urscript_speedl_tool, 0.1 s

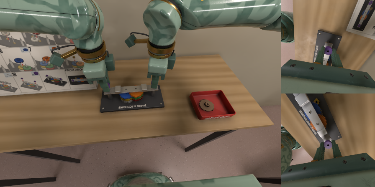R 51 306 264, 0 100 0, 16 0 99, 24. L -118 305 249, 1 100 0, -12 0 99, 23. Base. Camera 404, 0 82 57, 100 0 0

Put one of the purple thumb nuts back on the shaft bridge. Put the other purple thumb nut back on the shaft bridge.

speedl(in_tool([0.000, -0.002, 0.017, 0.00, 0.00, 0.00]), a=5) # right
rq_move(225) # right
speedl(in_tool([0.001, -0.002, 0.018, 0.00, 0.00, 0.00]), a=5) # left
rq_move(226) # left
set_base([0.000, 0.000, 0.00])
